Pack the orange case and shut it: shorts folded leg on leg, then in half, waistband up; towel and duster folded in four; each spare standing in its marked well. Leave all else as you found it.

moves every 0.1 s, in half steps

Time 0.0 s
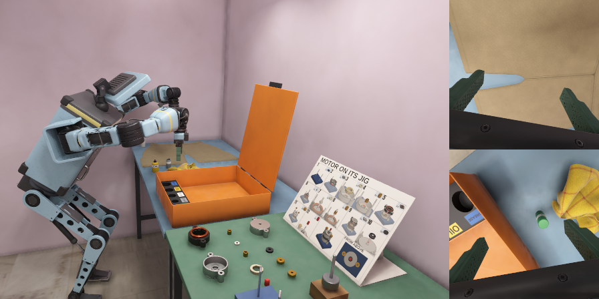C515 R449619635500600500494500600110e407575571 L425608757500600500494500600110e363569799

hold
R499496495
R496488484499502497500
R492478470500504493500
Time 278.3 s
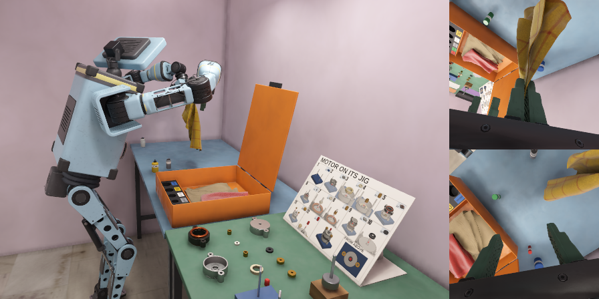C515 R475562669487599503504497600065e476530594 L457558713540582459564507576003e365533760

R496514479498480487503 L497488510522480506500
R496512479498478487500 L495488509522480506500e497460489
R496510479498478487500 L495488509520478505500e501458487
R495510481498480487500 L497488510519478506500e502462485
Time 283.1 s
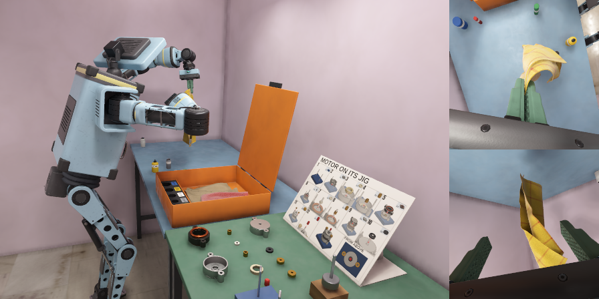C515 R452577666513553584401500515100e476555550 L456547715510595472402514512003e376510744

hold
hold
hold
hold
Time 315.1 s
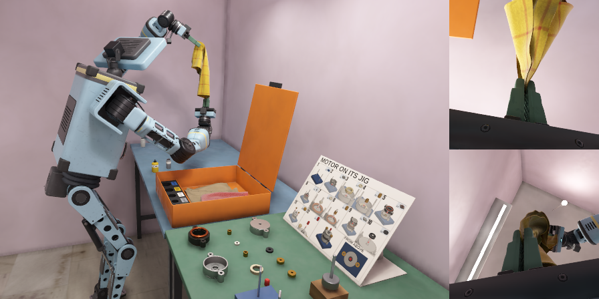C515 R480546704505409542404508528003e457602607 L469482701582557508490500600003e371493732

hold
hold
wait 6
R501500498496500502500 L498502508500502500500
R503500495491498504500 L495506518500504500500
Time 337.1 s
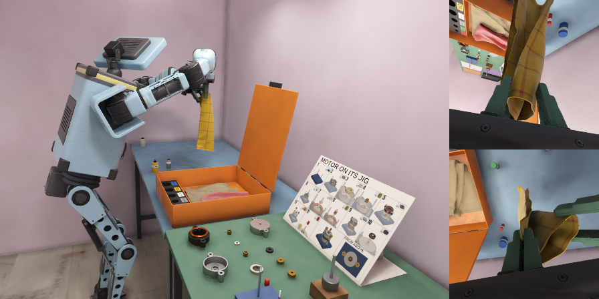C515 R478549681500600500456500590003e466515607 L474556695547564439579500561037e379544754

L500500500500500500490
L500500500500500500490
L500500500500500500490
L500500500500500500490
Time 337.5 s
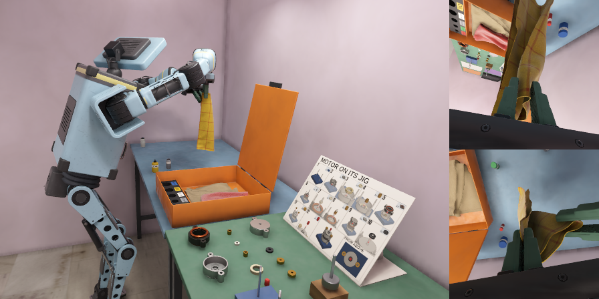C515 R478549681500600500456500590003e466515607 L474556695547564439579500561017e379544754

L500500500500500500492
L500500500500500500493
hold
L500500500500500500495
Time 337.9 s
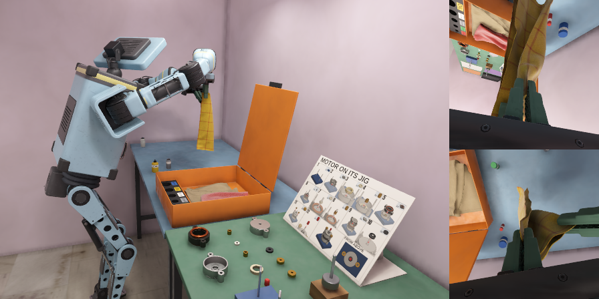C515 R478549681500600500456500590003e466515607 L474556695547564439579500561005e379544754

hold
hold
hold
hold
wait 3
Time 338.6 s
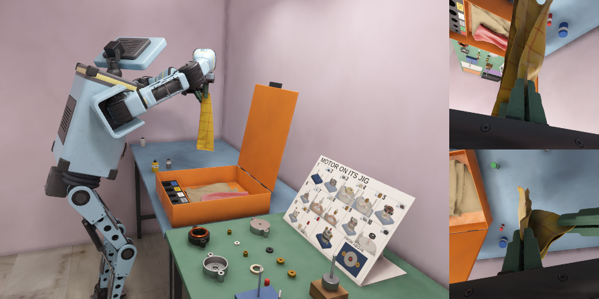C515 R478549681500600500456500590003e466515607 L474556695547564439579500561003e379544754

hold
hold
hold
hold
R500500500501496498500
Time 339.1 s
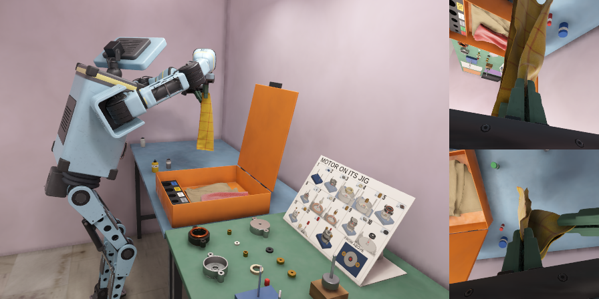C515 R478549681500600500456500590003e466515607 L474556695547564439579500561003e379544754

R500500500501490498500 L499500502500502500500
R500500500504484498500 L498500503502504501500
R500500500506480497500 L498500503
R501500498507476495500 L499498502502504501500
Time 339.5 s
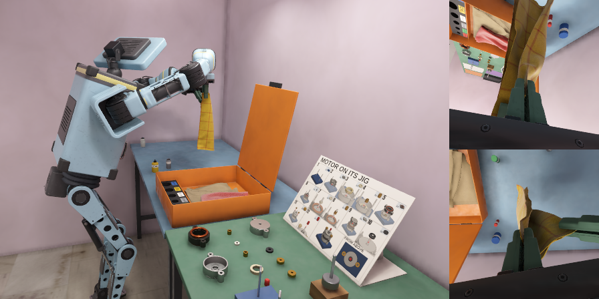C515 R478549681502600504445498583003e467516605 L473556696545565439580500560003e380544754

R499500497507472495500 L496498502503504502500
R498500499507470495500 L496498502503506502500
R500500500508470493500 L498498503
R501500498508470493500 L498498503502504501500
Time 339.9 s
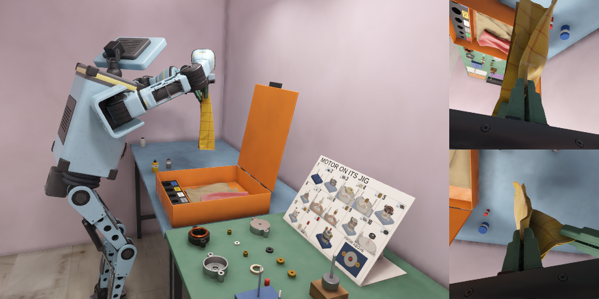C515 R478549680505599511428496569003e470517601 L473556697543566439582500557003e380543753

R498500499507470495500 L496496502502506501500
R498500499507470495500 L496494502503506502500
R499502497508470493500 L496496502503504502500
R499500497508470493500 L498496503502504501500
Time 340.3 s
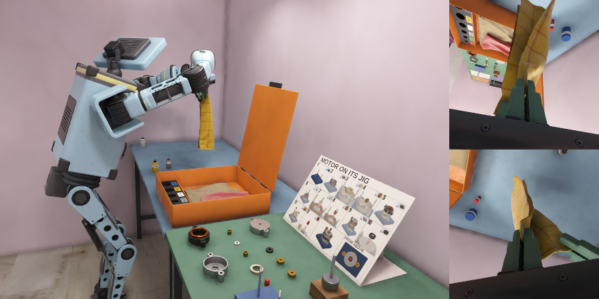C515 R478549680506598518414496550003e472519597 L472555697540568438584500554003e381542753

R501500498507472495500e506504481 L497496501502506501500
R500500500507472495500 L497494501502506501500
R498500499507470495500 L497494501503504502500
R498502499507470495500 L497496501503504502500
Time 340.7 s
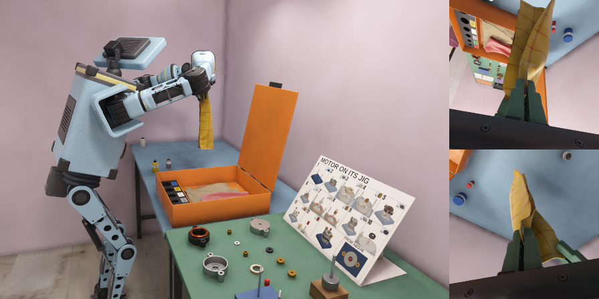C515 R477549680505597525405498530003e473520593 L471553698536570438586500551003e382541752

R501500498508470493500 L497494501503506502500
R501502498508470493500 L497496501505506503500
R499500497509470496500 L497496501510506503500
R499502497510472499500 L496496502518506508500
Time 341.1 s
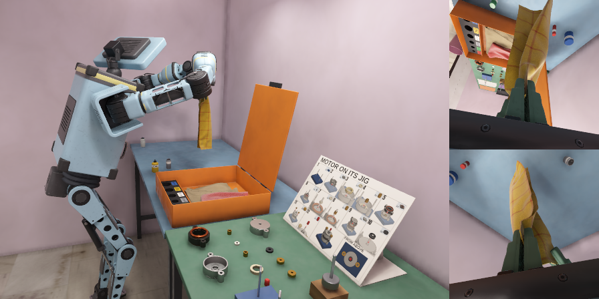C515 R477549679503595532400500508003e475524590 L471553698532574441588499547003e384539750

R497502498511472501500 L495496504525508512500e519456474
R498502496511470501500e507514483 L494496503528508511500
R498502496511470501500 L494496503528508511500
R498498499511472501500 L495492504529508514500
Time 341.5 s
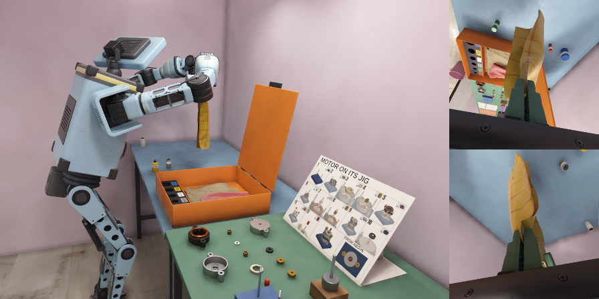C515 R477549679494592540401500487003e477527586 L469551699521587455591499541003e388530744

R499504497510472503500 L495496504529508514500
R499502497511474501500 L495494504526508510500
R498502496509476500500 L495494504522506510500
R497500498504482500500 L495496501517504507500
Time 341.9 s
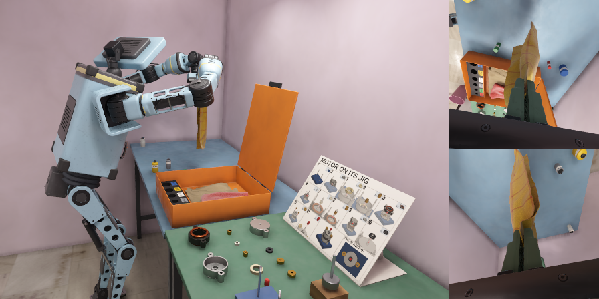C515 R476550678485589543405500468003e478532584 L469550699512595471593500536003e393524737

R498500499503488502500 L497496501511504504500
L499498502
L499500502502500501500
R500498500501500498500
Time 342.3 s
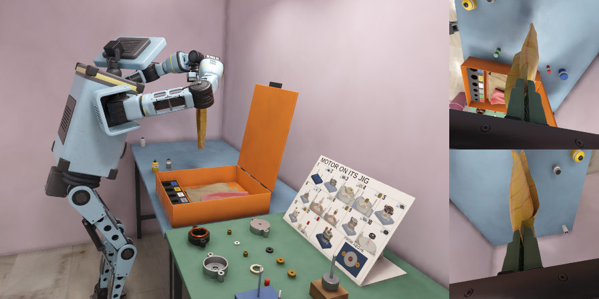C515 R476550678483588544406500465003e479533584 L468550700510596474594500535003e394522735

hold
hold
hold
hold
